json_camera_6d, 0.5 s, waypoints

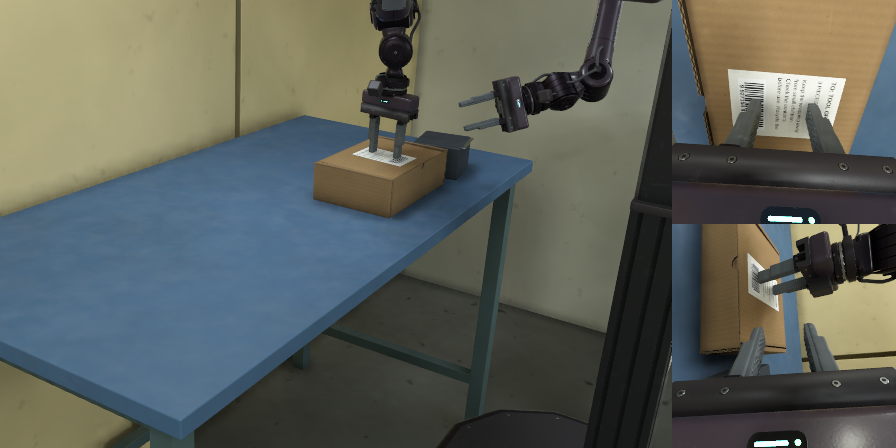R 280 -231 1703, -96 26 -6, -24 -95 -19, 40. L 103 -157 1675, -8 92 38, -85 -26 46, 47. Base. Camera 560, 5 -93 -37
{"right": {"position": [0.280, -0.231, 1.703], "rotation": [0.111, 0.171, -0.979, -0.241, -0.951, -0.193], "gripper": 0.040}, "left": {"position": [0.103, -0.157, 1.675], "rotation": [-0.529, 0.287, -0.799, -0.845, -0.264, 0.465], "gripper": 0.047}, "base": [0.000, 0.000, 0.000]}

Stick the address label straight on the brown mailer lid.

{"right": {"position": [0.280, -0.231, 1.703], "rotation": [0.110, 0.171, -0.979, -0.242, -0.951, -0.193], "gripper": 0.040}, "left": {"position": [0.104, -0.156, 1.675], "rotation": [-0.529, 0.286, -0.799, -0.845, -0.262, 0.466], "gripper": 0.047}, "base": [0.000, 0.000, 0.000]}
